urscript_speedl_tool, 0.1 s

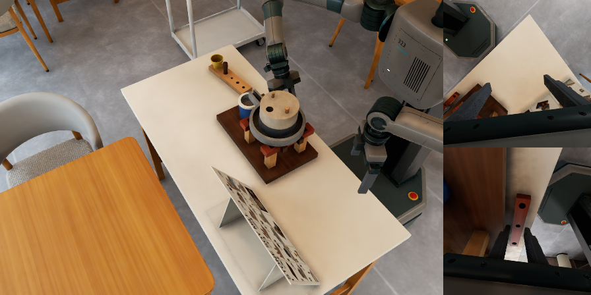R 246 1228 1074, 26 85 -45, 87 -1 50, 34. L 380 1002 637, 0 100 0, -5 0 -100, 128. Base. Camera 1258, -3 81 59, 100 4 0

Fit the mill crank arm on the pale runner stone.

speedl(in_tool([-0.009, -0.001, 0.014, 0.00, 0.00, 0.00]), a=5) # right
rq_move(187) # right
speedl(in_tool([0.000, 0.000, 0.000, 0.00, 0.00, 0.00]), a=5) # left
rq_move(0) # left
set_base([0.000, 0.000, 0.00])
